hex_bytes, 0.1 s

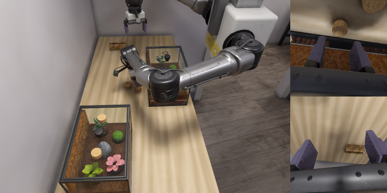R -54 493 1045, 0 100 0, -93 0 -37, 94. L -34 667 807, 24 97 1, -3 0 100, 48. Base. Camera 739, 0 70 72, 100 0 0

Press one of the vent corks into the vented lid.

80080080080080080000080880482B8008008007DB800800800
